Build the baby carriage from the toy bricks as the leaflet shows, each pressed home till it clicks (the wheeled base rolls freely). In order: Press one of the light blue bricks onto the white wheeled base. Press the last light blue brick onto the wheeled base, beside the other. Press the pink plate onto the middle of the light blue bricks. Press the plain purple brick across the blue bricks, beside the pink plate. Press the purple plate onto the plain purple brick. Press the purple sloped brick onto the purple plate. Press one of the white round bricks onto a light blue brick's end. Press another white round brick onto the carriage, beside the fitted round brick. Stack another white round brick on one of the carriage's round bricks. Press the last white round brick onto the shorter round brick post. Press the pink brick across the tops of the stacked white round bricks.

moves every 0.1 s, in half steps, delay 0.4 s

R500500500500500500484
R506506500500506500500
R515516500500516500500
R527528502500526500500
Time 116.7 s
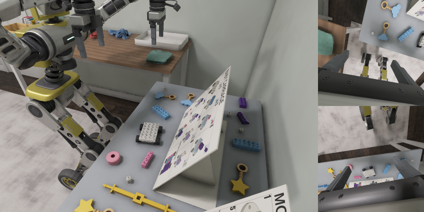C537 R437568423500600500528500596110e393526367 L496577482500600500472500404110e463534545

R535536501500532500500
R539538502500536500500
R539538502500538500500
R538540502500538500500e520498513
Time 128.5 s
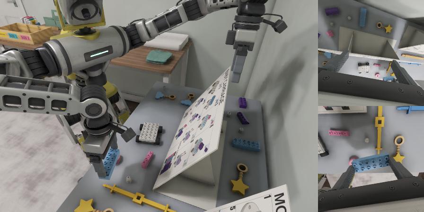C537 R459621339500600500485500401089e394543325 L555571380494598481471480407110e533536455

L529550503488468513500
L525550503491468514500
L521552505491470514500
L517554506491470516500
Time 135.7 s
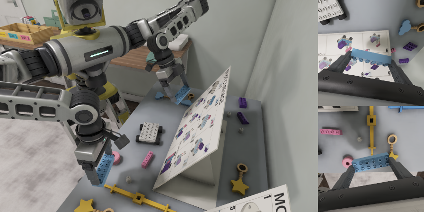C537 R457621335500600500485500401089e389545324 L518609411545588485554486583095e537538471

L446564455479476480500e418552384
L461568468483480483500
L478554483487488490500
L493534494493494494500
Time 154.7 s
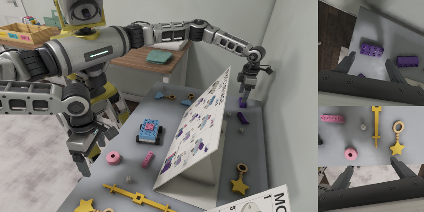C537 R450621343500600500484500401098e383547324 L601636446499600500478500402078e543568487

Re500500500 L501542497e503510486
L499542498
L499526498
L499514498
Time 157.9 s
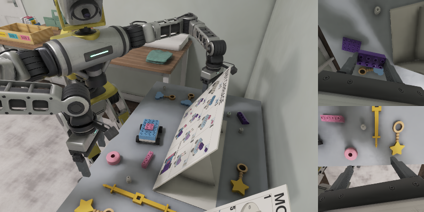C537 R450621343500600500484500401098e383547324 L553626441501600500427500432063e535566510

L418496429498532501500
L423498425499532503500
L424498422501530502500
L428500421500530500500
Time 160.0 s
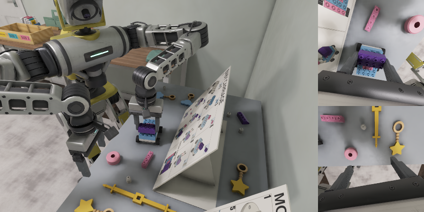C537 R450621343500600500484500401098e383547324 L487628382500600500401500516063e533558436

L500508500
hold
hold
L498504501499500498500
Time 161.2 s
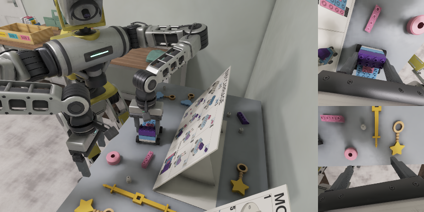C537 R450621343500600500484500401098e383547324 L487631382500600499401500516063e533559435

L499516503
L499520503
L499526503
L499526503
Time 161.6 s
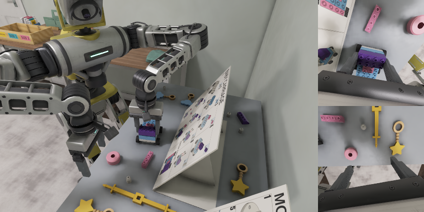C537 R450621343500600500484500401098e383547324 L487631382501600499401501516063e533559435

hold
hold
L500514506
L500502506e497490499
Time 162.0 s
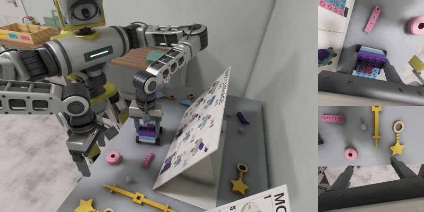C537 R450621343500600500484500401098e383547324 L487632382500600500401500516063e532560435

L500500504e497492497
L498500501500500500510
hold
L500500500
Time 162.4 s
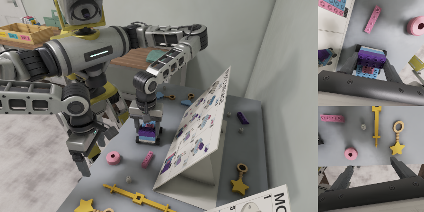C537 R450621343500600500484500401098e383547324 L487632382500600500401500516063e533560435

hold
L502496499
L501474502500498500500
L506452509500494500500
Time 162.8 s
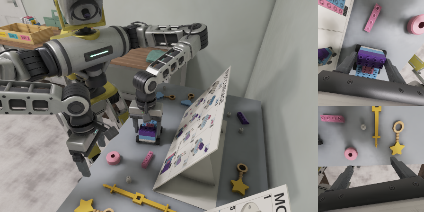C537 R450621343500600500484500401098e383547324 L487632382500600500401500516073e532559435

L529454536500482500500
L554470565500470500500
L567488581500464500500
L568498585500464500505e532496608
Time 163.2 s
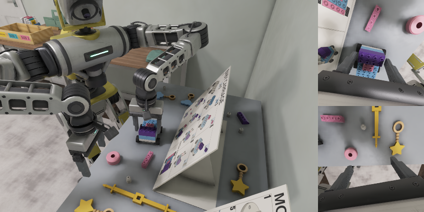C537 R450621342500600500484500401098e383547324 L487628383500600500401500515073e533558436

L568504585502466499500e524500611
L567506583502468499500e516508612
L567508583500470500500e507514616
L569508582500472500500
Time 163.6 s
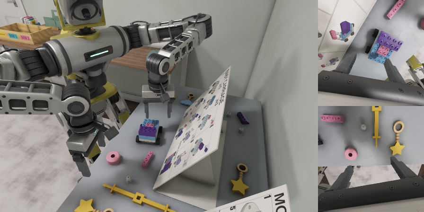C537 R450621343500600500484500401098e383547324 L499623397500600500400500492073e539554451

L571508582502472499500
L572508579502474499500
L578510572502478499500
L583514564502480499500
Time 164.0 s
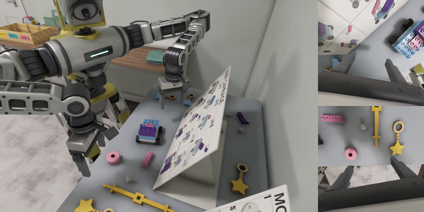C537 R450621343500600500484500401098e383547324 L513624415500600499405500469078e543556477

L589518557500480500500
L592518554500482500500
L595518550502484499500
L595518549501484497500
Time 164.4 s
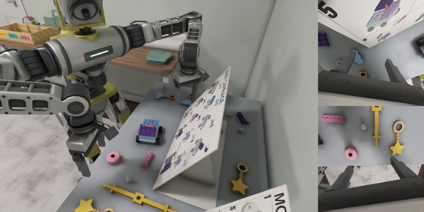C537 R450621343500600500484500401098e383547324 L530626431500600500412500452078e539562501

L594520547499486498500
L589522545500488500500
L570526537502490499500e500500496
L548526524499494498500e502496495
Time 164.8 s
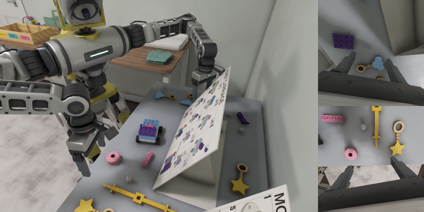C537 R450621343500600500484500401098e383547324 L550630443500600500419500441078e534567512

L523514510499496498500
hold
L500500500
hold
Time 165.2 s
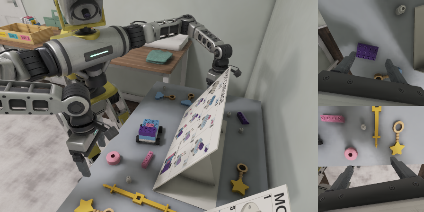C537 R450621343500600500484500401098e383547324 L567635452500600500425500434078e532568514

hold
hold
L499524498
L499546498
L499544498
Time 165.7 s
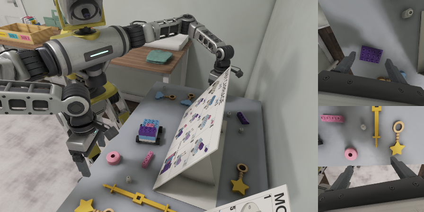C537 R450621343500600500484500401098e383546324 L569637453500600500426500433078e533568514

L499530498
L500514500
hold
L500500500
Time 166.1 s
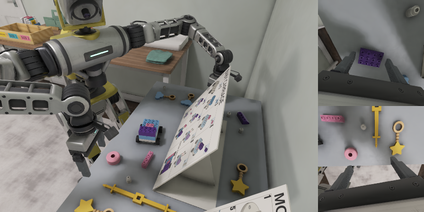C537 R450621343500600500484500401098e383546324 L569643453500600500426500433078e533568513

L500500500500502500460
L500500500500502500460
L500500500500500500460
L500500500500500500490
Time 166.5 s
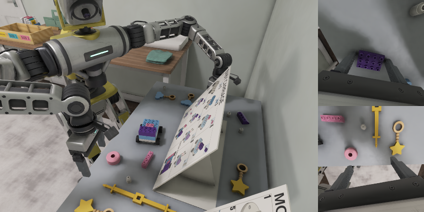C537 R450621343500600500484500401098e383546324 L569646453500600500426500433078e534569512

L500500500500500500490
L500500500500500500490
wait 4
L490480496500502500500
L474460489500506500500
L449454475500512500500
L426458465500516500500
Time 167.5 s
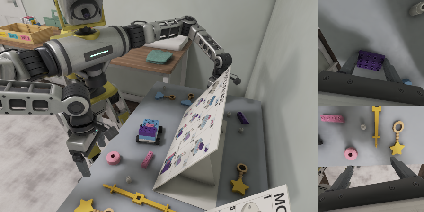C537 R450621343500600500484500401098e383546324 L569646453500600500425500434063e534569512

L414464461500518500500
L411468460501518502500
L410472458501518502500
L410474456501518502500e516480470
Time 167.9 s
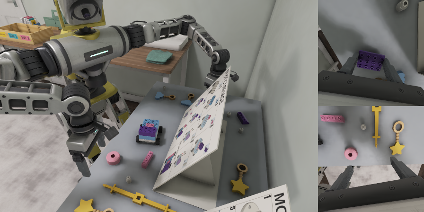C537 R450621343500600500484500401098e383546324 L563639450500600500422500437063e533568514

L409476454501520502500
L412478451498520501500
L421482443498522501500
L430486433501522502500e528470407
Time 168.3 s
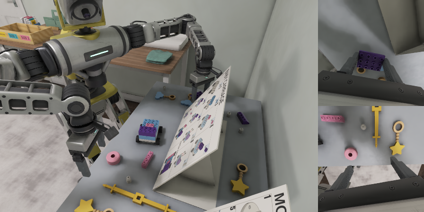C537 R450621343500600500484500401098e383546324 L544632441501600500414501448063e534567512

L435488423501522502500e525466393
L440488418498524501500e515470391
L440488418498524501500
L438488419500524500500
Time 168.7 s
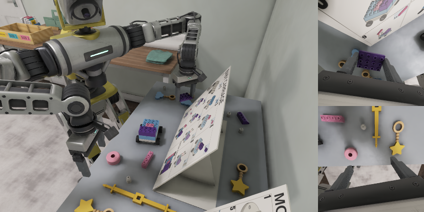C537 R450621343500600500484500401098e383546324 L525627430501600500407501462063e539562500

L436488420500526500500
L436486420498528501500
L436488420498528501500
L437494422498526501500e465492400
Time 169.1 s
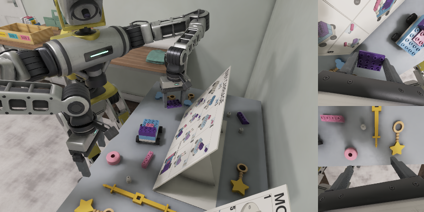C537 R450621343500600500484500401098e383547324 L511624413500600500402500479063e543555476

L441504427498526501500e463496411
L452512437498522501500
L470518462500514500500
L490520487500508500500
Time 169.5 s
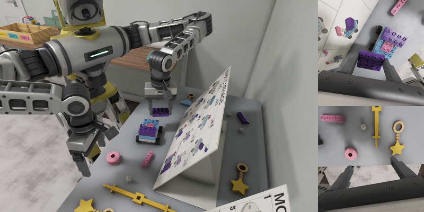C537 R450621343500600500484500401098e383547324 L497621395500600500400500500063e539553452

L499514498
hold
hold
hold
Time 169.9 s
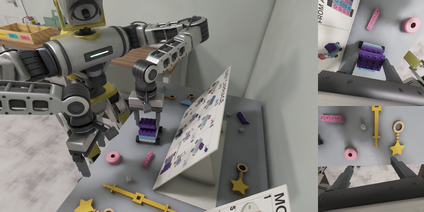C537 R450621342500600500484500401098e383547324 L487624382500600500401500515063e532554436

L503500501500498500500
L503502501
L503506501
L500508500
L500508500
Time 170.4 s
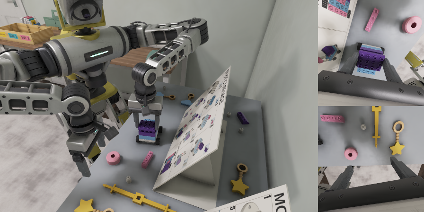C537 R450621343500600500484500401098e383547324 L487625382500600500401500517063e532555436

L500508500
hold
hold
hold
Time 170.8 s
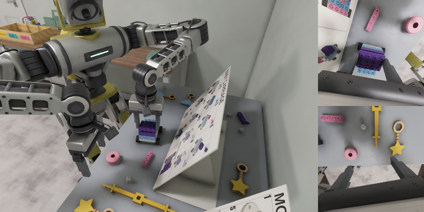C537 R450621343500600500484500401098e383547324 L487626382500600500401500516063e532556436

L500506500
L500512500
L500516500
L501520502
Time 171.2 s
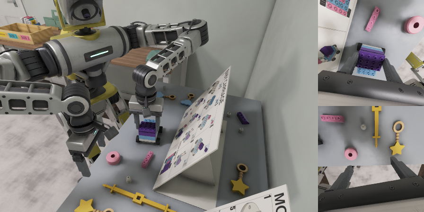C537 R450621343500600500484500401098e383547324 L487627382500600500401500516063e532556436

L501526502
L501530504
hold
hold
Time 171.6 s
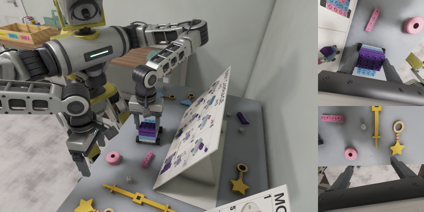C537 R450621343500600500484500401098e383547324 L487627382500600499401500516063e532556436

L501512504
L501502504
L501500504
L501500502501500502510
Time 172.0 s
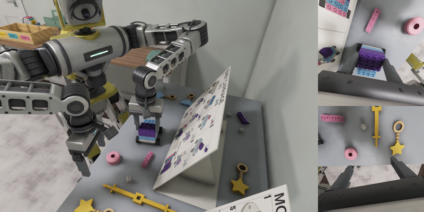C537 R450621343500600500484500401098e383547324 L487628382500600499401500516063e532557436

hold
hold
hold
L501496502499498498500
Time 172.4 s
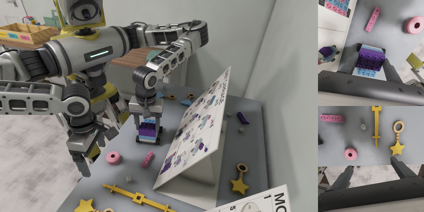C537 R450621343500600500484500401098e383547324 L487628382500600500401500516063e532557436

L506478509499494498500
L516462518500488500500
L536464542500478500500
L554474567500468500505e533482584
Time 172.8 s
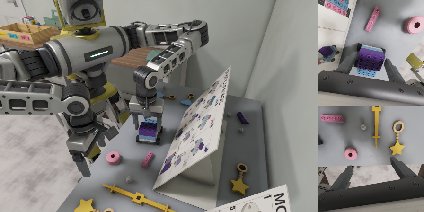C537 R450621343500600500484500401098e383547324 L487628382500600500401500516073e533557436

L563484578501464502500e533486599
L563490578501464502500
L563496578502464499500
L564498580502464499500
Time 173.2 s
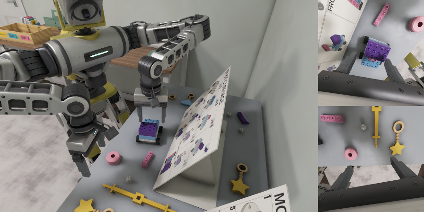C537 R450621342500600500484500401098e383547324 L493621389500600500400500503073e535553443

L566498579502464499500
L566498579500464500500e495512612
L567502577500464500500
L570502573502462499500
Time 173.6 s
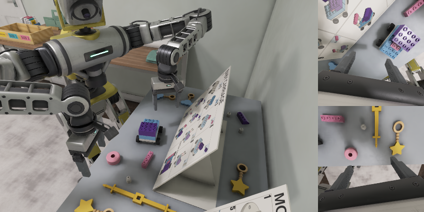C537 R450621343500600500484500401098e383547324 L507619406500600500403500475078e542552465

L574506572502462499500
L579508568502464499500
L583510562502464499500
L589514551500464500500
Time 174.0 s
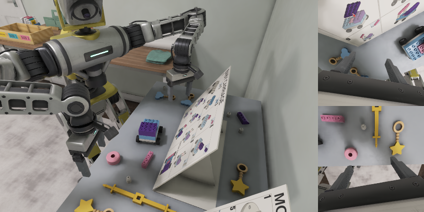C537 R450621343500600500484500401098e383547324 L521619423499600499414499450078e541556490

L593520539500464500500
L596526526502464499500
L597530505501464497500e511492478
L595534486499464498500
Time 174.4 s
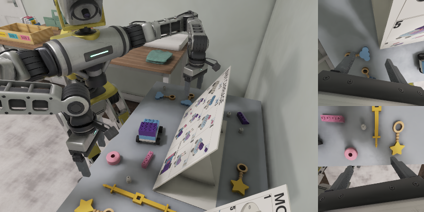C537 R450621343500600500484500401098e383547324 L539621437500600500431499428078e535563508

L596534471499464498500
L593534463500464500500
L590530451500464500500
L585524443499464498500
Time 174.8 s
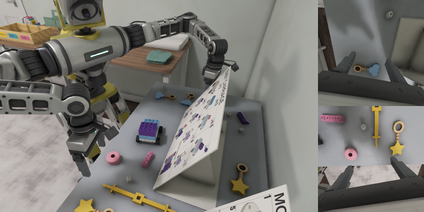C537 R450621343500600500484500401098e383547324 L560627441500600500453500412078e535565510

L574512426501464497500
L561502416499464498500
L541506425499470498500
L524514447499480498500
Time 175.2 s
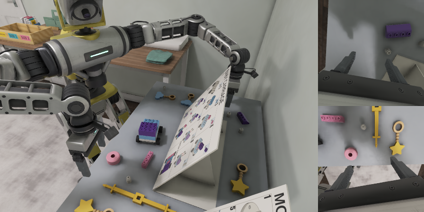C537 R450621343500600500484500401098e383547324 L580634433499600500479500402078e541564495

L510510470499490498500
hold
hold
L499500498
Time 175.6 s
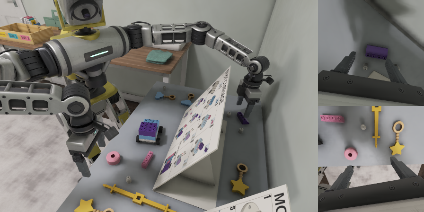C537 R450621342500600500484500401098e383547324 L591636419499600500503501400078e544566473

L501504497
L501522497
L501540497
L500540500
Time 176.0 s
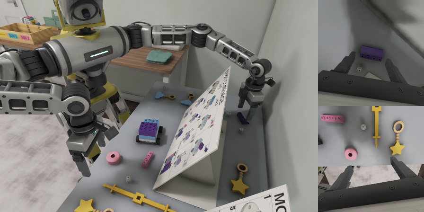C537 R450621343500600500484500401098e383547324 L592637417500600500506500400078e544568468

L500528500
L500514500
hold
hold
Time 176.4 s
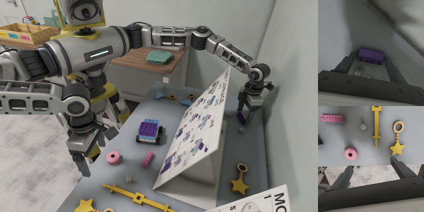C537 R450621343500600500484500401098e383547324 L592643416500600500506500400078e544570467

L500500500500500500460
L500500500500500500460
L500500500500500500460
L500500500500500500490
L500500500500500500490
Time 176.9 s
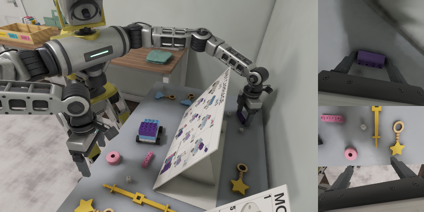C537 R450621343500600500484500401098e383547324 L592645416500600500506500400078e544572466

L500500500500500500490
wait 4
L496476510500508500500
L488454524500516500500
L472448550500526500500e500456575
L455454572500534500500e494462604
L440460576501538502500
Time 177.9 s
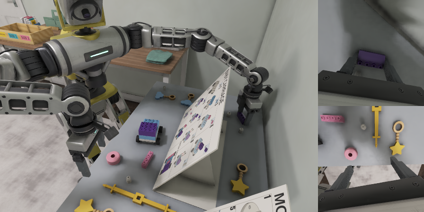C537 R450621343500600500484500401098e383547324 L592645416500600500506500400063e544572466

L428464567501538502500
L416464553501538502500
L407464541501538502500
L402466530501538502500
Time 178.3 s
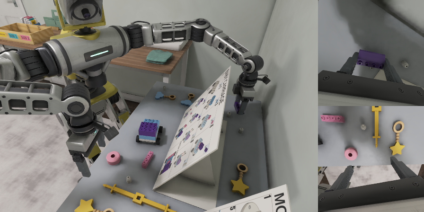C537 R450621342500600500484500401098e383546324 L587635426501600500487500401063e544564482

L398468519501538502500
L396470503501538502500
L396474487500538500500
L400480471501538502500e506484487
